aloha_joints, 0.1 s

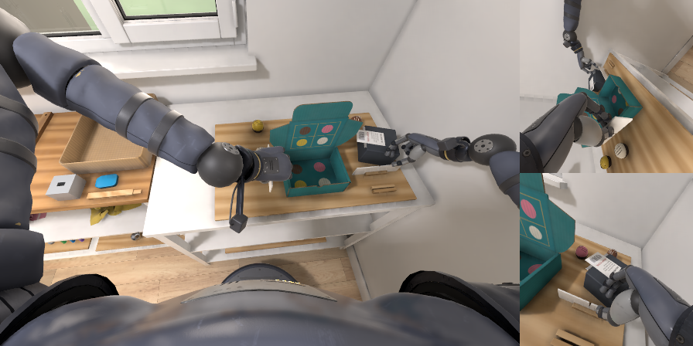R joints 0 68 -8 90 92 -46 -7, 495 -440 96, 0 34 -94, 100 9 3, 22, tips 15 27 125, 24 66 125, 7 62 123, -10 40 66, -22 39 60. L joints 103 21 -120 133 30 -50 48, 382 -30 185, 47 5 -88, -11 99 0, 0, tips 15 -39 124, 23 -52 125, 7 -53 125, -10 -42 56, -22 -42 51. Torso joints 783. Base. Camera 112 4 639, 52 -1 -86, -1 -100 0
[1.806, 0.361, -2.095, 2.325, 0.519, -0.872, 0.842, 0.00, 0.015, -0.039, 0.124, 0.023, -0.052, 0.125, 0.007, -0.053, 0.125, -0.010, -0.042, 0.056, -0.022, -0.042, 0.051, 0.001, 1.181, -0.139, 1.564, 1.611, -0.797, -0.127, 0.23, 0.015, 0.027, 0.125, 0.024, 0.066, 0.125, 0.007, 0.062, 0.123, -0.010, 0.040, 0.066, -0.022, 0.039, 0.060, 0.783, 0.000, 0.000, 0.000]

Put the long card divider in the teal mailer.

[1.813, 0.337, -2.096, 2.288, 0.552, -0.852, 0.826, 0.00, 0.017, -0.057, 0.118, 0.021, -0.041, 0.121, 0.006, -0.047, 0.122, -0.010, -0.043, 0.056, -0.021, -0.041, 0.051, 0.076, 1.092, -0.209, 1.438, 1.597, -0.835, -0.220, 0.30, 0.015, 0.027, 0.125, 0.024, 0.067, 0.125, 0.005, 0.077, 0.128, -0.010, 0.041, 0.065, -0.021, 0.039, 0.059, 0.781, 0.000, 0.000, 0.000]
